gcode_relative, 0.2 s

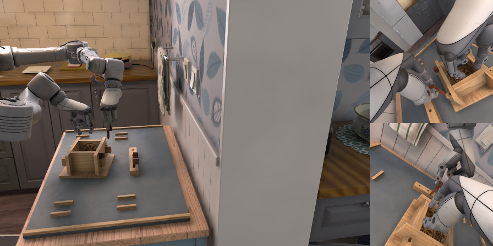R 549 5 964, 11 0 -99, 99 1 11, 14, tips 15 29 134, 17 71 135, 7 47 81, -11 43 71. L 643 6 984, -1 0 -100, 0 100 0, 0, tips 17 -40 134, 17 -62 135, 7 -49 68, -11 -46 60. Base. Camera 893 -1191 1467, 4 93 -37, 100 -4 0

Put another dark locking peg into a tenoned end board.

T2 G91 G1 X-5.1 Y-2.8 Z1.6 A0.1 B-0.5 C0.1 S0.3
